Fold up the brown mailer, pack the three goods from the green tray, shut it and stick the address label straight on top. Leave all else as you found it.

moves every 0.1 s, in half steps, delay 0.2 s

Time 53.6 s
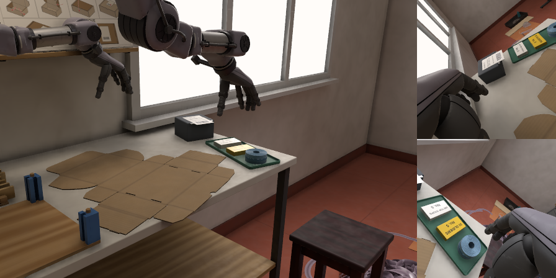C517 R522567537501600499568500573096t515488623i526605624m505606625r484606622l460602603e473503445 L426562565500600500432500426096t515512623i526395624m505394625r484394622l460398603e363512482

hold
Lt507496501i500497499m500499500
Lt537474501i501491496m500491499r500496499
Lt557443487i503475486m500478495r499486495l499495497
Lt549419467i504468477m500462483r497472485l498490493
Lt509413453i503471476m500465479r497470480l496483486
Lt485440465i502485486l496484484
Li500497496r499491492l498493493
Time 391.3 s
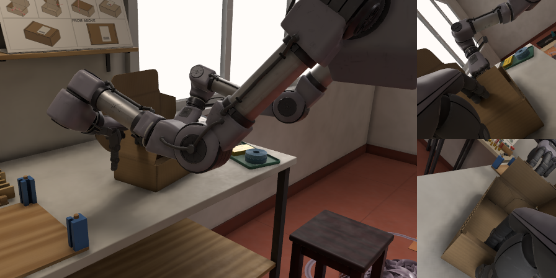C517 R488604550499600500446499416003t514534624i521551623m505552623r488543556l472540551e563561525 L454586495515595528453532417084t515505624i525407626m505405626r489460566l473462559e505561430

L515526516491500504500i500503500m500505500
L512528511491500504500t500498498i499505500m500505500
L509526506491500504500m500505500
L507524504490500506500t500496500i500505500m500505500
L509524504490500506500t499495500i500504500
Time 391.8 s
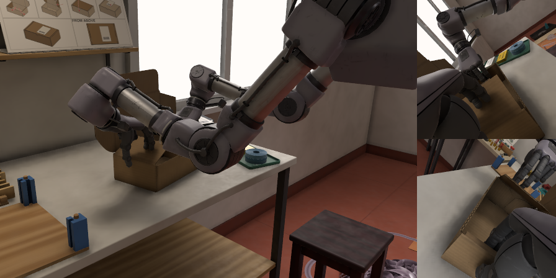C517 R488604550499600500446499416003t514534624i521552623m505552623r488543556l472540551e563561525 L457591500512597521452524416069t516495624i524412625m505411625r489460566l473462559e509562437

L507524504491500504500t499494500i500505500m500505500
L507524504493500503500t500495500m500505500
L506522501493500505500t500495500i500505500m500505500
L504522499493500505500t500496500m500505500
L503520497493500505500t500496500i500500501m500500501
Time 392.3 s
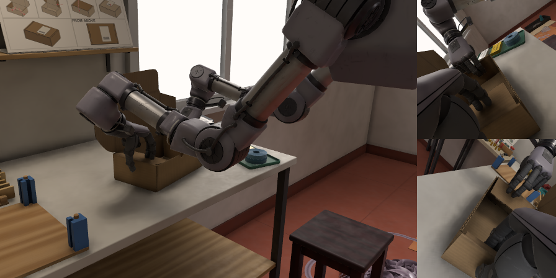C517 R488604550498600500446499416003t514534624i521552623m505552623r488543556l472540551e563561525 L458597501508599514451517414056t515488624i524419625m505417625r489460566l473462559e512563441

L501520494493500505500t500496500i500499500
L501518494493500503500t500496500i500499500m500498500
L502516492493500503500t500496500
L501514494493500503500t500496500
L503512495
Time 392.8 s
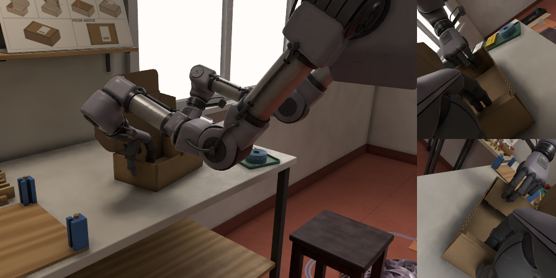C517 R488604550498600500446499416003t514534624i521552623m505552623r488543556l472540551e563561525 L458601501505599509451510414050t515482624i524419625m505417625r489460566l473462559e513563443

L505508497493500505500t500497500i500501500
L506506501486500509500t500497500
L509502506479500512500t500501500i500501500
L509500506479500512500t500495499i500504500m500504500r500500499l500500499
L507502504484500509500r500500498
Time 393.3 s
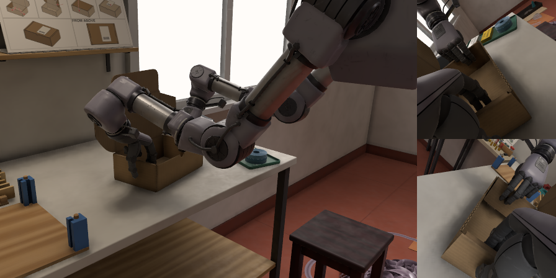C517 R488604550498600500446499416003t514534624i521552623m505552623r488543556l472540551e563561525 L458603501500600501450501413046t515478624i524418625m505417625r489460566l473462559e515562449

L504502499491500504500i500504500r500500497l500500498
Lt500497500i500504500m500503500
Lt500497500m500503500
Li500504500m500504500
Lt500497500i500504500
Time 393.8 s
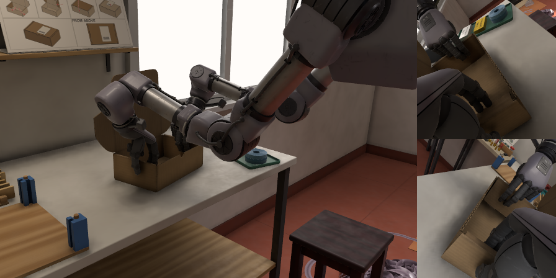C517 R488604550498600500446499416003t514534624i521552623m505552623r488543556l472540551e563561525 L459602502495600491451490414037t515472623i523422625m505420625r489460563l473462557e517561453

Li500504499m500504499
Li500505499m500504499
L503504497498500502500t500498499m500504499
L504506499488500508500t500502500i500503500m500503500
L506512501477500513500t500509501i500500501m500501500r500500502l500500501
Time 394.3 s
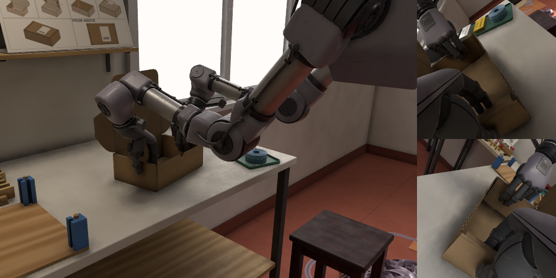C517 R488604550498600500446499416003t514534624i521552623m505552623r488543556l472540551e563561525 L459602502495599491451489414032t515470623i523424625m505423625r489460563l473462557e517561453

L504530499472500516500t500514501i500498500m500499500r500500503l500500502
L503544495474500515500l500500502
L499532487484500509500i500498500m500499501
L493516478
L491508477498498502500
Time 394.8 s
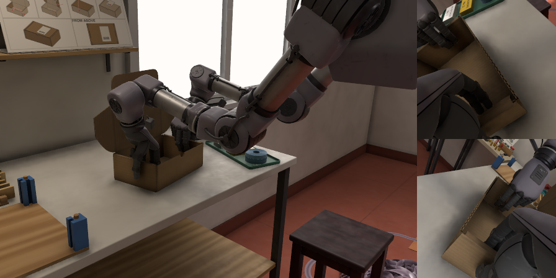C517 R488604550498600500446499416003t514535624i521552624m505553623r488543556l472540551e563561525 L459608503483594471453467418046t515483624i523423625m505422625r489459564l473462559e522559461

Lt500498500i500502500r500502502
L501508488t500494500i500501500
R511528494 L502510492t500495500
L502510492t500496500
Lt500497500
